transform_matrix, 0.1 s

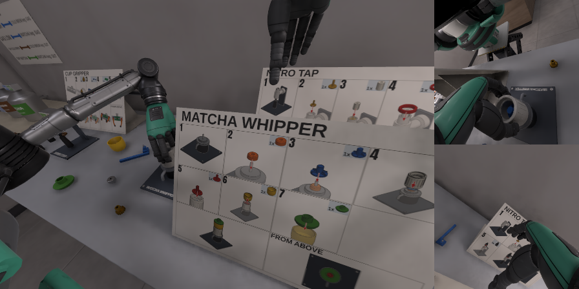R 513 45 1131, 0 0 -100, 100 0 0, 96, tips 15 -12 123, 21 106 124, 4 106 125, -13 107 122, -28 104 102. L 424 320 923, 1 0 -100, 80 60 0, 51, tips 14 -12 125, 24 -78 126, 5 -78 125, -10 -43 56, -22 -42 51. Base. Head 22 27. Camera 191 34 1205, 69 33 -64, 36 -93 -9
right matrix: 0.000 1.000 -0.001 0.513 1.000 0.000 0.000 0.045 0.000 -0.001 -1.000 1.131; gripper: 0.096; thumb: 0.015 -0.012 0.123; index: 0.021 0.106 0.124; middle: 0.004 0.106 0.125; ring: -0.013 0.107 0.122; little: -0.028 0.104 0.102
left matrix: -0.598 0.802 0.005 0.424 0.802 0.598 -0.002 0.320 -0.004 0.003 -1.000 0.923; gripper: 0.051; thumb: 0.014 -0.012 0.125; index: 0.024 -0.078 0.126; middle: 0.005 -0.078 0.125; ring: -0.010 -0.043 0.056; little: -0.022 -0.042 0.051
base: 0.000 0.000 0.000
head: 0.383 0.470

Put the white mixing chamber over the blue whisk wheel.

right matrix: 0.000 1.000 0.000 0.513 1.000 0.000 0.000 0.045 0.000 0.000 -1.000 1.131
left matrix: -0.779 0.626 0.005 0.424 0.626 0.780 -0.001 0.320 -0.004 0.003 -1.000 0.922; gripper: 0.054; thumb: 0.014 -0.011 0.125; index: 0.024 -0.080 0.126; middle: 0.005 -0.080 0.125; ring: -0.010 -0.042 0.056
